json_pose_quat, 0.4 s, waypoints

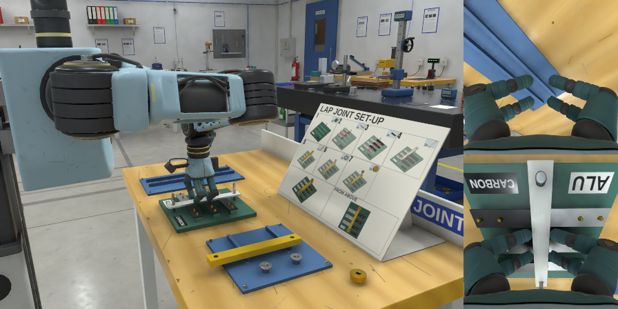R 361 71 26, 0 0 -100, 8 100 0, 21, tips 19 -19 109, 19 19 109, -19 19 109, -19 -18 109. L 499 363 86, 0 0 -100, 73 68 0, 19, tips 19 18 109, 19 -17 109, -19 -17 109, -19 17 109. Base. Camera 6 -778 425, 45 85 -28, 88 -48 -2
{"right": {"position": [0.361, 0.071, 0.026], "rotation": [0.001, -0.040, -0.999, 0.001], "gripper": 0.021, "thumb": [0.019, -0.019, 0.109], "index": [0.019, 0.019, 0.109], "middle": [-0.019, 0.019, 0.109], "ring": [-0.019, -0.018, 0.109]}, "left": {"position": [0.499, 0.363, 0.086], "rotation": [0.002, -0.397, -0.918, 0.000], "gripper": 0.019, "thumb": [0.019, 0.018, 0.109], "index": [0.019, -0.017, 0.109], "middle": [-0.019, -0.017, 0.109], "ring": [-0.019, 0.017, 0.109]}, "base": [0.000, 0.000, 0.000]}

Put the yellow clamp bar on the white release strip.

{"right": {"position": [0.359, 0.014, 0.048], "rotation": [-0.001, -0.042, -0.999, 0.000], "gripper": 0.032, "thumb": [0.019, -0.024, 0.109], "index": [0.019, 0.024, 0.109], "middle": [-0.019, 0.024, 0.109], "ring": [-0.019, -0.024, 0.109]}, "left": {"rotation": [0.001, -0.399, -0.917, -0.002], "gripper": 0.018, "thumb": [0.019, 0.016, 0.109], "ring": [-0.019, 0.016, 0.109]}}
